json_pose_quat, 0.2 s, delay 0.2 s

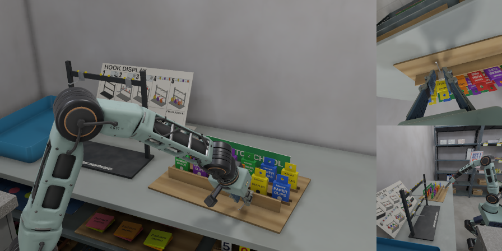R 530 -311 62, 61 -4 -79, 7 100 0, 24. Base. Camera -437 -622 780, 81 41 -43, 45 -89 -1
{"arm": {"position": [0.530, -0.311, 0.062], "rotation": [0.322, 0.033, 0.946, -0.010], "gripper": 0.024}, "base": [0.000, 0.000, 0.000]}

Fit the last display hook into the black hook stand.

{"arm": {"position": [0.539, -0.312, 0.050]}}
